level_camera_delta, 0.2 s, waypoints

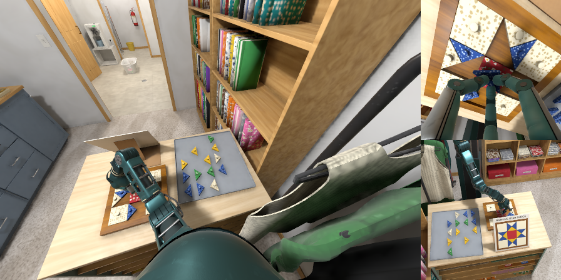R -380 657 305, 0 100 1, 97 -1 23, 9, tips 0 -13 151, 11 6 151, -11 6 151. Base. Camera 1571, 0 72 69, 100 0 0

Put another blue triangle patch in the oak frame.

R462504465499477500491t500509495i488493493m513493492 B500500500
